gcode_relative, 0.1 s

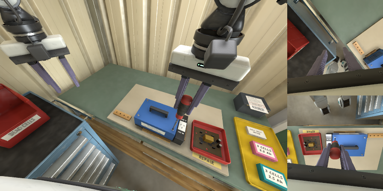R 352 -86 260, 1 -1 -100, 45 89 0, 29. L 400 350 256, 0 0 -100, 68 -74 0, 53. Base. Head 8 45. Camera 150 11 498, 70 10 -71, 14 -99 0

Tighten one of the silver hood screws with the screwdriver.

T1 G91 G1 X0.2 Y-0.6 Z0.0 A0.0 B0.1 C-12.7 S0.0
